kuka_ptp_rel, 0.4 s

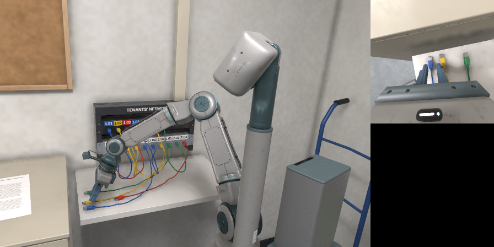R joints 18 36 55 106 -24 33 -23, 542 277 52, 16 39 -90, 92 -39 0, 22. Torso joints 373. Base. Camera -416 627 660, 74 -61 -30, -62 -78 5

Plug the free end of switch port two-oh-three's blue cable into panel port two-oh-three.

PTP_REL {A1 -0.53, A2 0.52, A3 -0.49, A4 0.01, A5 -0.38, A6 -0.32, A7 -0.09}
